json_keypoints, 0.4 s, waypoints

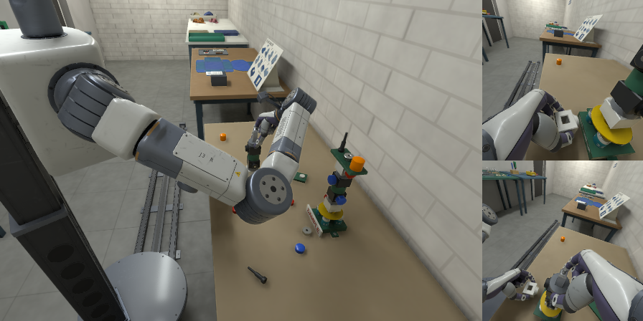R 516 -168 224, -36 20 -91, 51 86 -1, 26, tips 16 18 125, 15 73 126, 6 45 63, -10 43 56, -22 42 51. L 435 -109 41, 65 -24 -72, -34 -94 1, 21, tips 15 -21 124, 16 -71 125, 6 -44 66, -10 -40 58, -21 -41 53. Base. Camera -1 -696 669, 53 61 -59, 77 -64 3
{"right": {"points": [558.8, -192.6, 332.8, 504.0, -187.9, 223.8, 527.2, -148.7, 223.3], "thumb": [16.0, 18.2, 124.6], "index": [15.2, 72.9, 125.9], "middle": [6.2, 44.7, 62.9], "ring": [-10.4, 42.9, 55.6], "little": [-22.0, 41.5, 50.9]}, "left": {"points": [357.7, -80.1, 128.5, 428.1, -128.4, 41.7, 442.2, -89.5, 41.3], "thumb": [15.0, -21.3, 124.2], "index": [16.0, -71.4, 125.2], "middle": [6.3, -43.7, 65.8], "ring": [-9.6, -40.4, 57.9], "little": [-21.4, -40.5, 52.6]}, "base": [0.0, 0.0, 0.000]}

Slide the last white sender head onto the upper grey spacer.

{"right": {"points": [573.4, -203.9, 336.2, 516.8, -203.7, 226.7, 546.1, -155.5, 226.2], "thumb": [14.9, 12.6, 124.6], "index": [15.2, 82.5, 125.9], "middle": [6.2, 44.6, 69.2], "ring": [-10.4, 41.3, 60.7], "little": [-21.1, 38.9, 55.0]}, "left": {"points": [402.7, -25.7, 174.4, 462.1, -85.6, 88.1, 477.8, -64.0, 88.0], "thumb": [17.0, -42.7, 118.6], "index": [18.2, -51.2, 119.7], "middle": [6.3, -44.2, 63.0], "ring": [-10.0, -41.3, 56.5], "little": [-21.3, -41.3, 50.9]}, "base": [0.0, 0.1, 0.000]}
